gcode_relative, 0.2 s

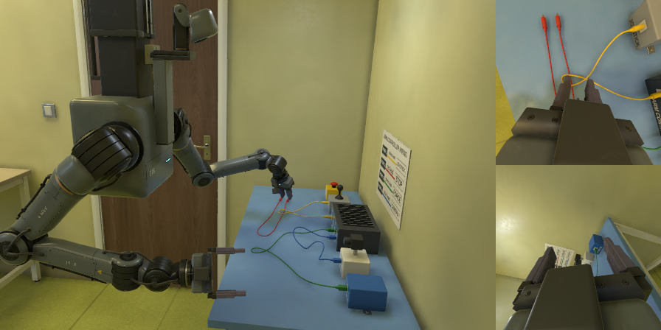R 363 -196 201, 99 15 4, 10 -45 -89, 94. L 459 679 100, 22 48 -85, 89 -45 -2, 30. Base. Camera 476 -1043 720, -12 96 -27, 99 13 2

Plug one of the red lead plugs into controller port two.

T2 G91 G1 X-8.3 Y46.7 Z-3.8 A0.7 B-0.3 C4.5 S29.7
